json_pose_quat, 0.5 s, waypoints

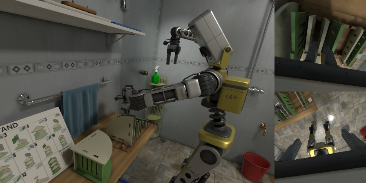R 348 -77 520, 0 0 -100, 0 -100 0, 110. L 499 202 122, 0 0 -100, 22 -98 0, 21. Base. Camera -108 928 602, 57 -77 -28, -79 -61 8
{"right": {"position": [0.348, -0.077, 0.520], "rotation": [0.000, -1.000, 0.000, 0.000], "gripper": 0.110}, "left": {"position": [0.499, 0.202, 0.122], "rotation": [0.001, -0.994, -0.111, 0.001], "gripper": 0.021}, "base": [0.000, 0.000, 0.000]}

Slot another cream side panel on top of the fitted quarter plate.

{"right": {"position": [0.348, -0.077, 0.521]}, "left": {"position": [0.498, 0.202, 0.113], "rotation": [-0.002, -0.994, -0.111, -0.001], "gripper": 0.000}}
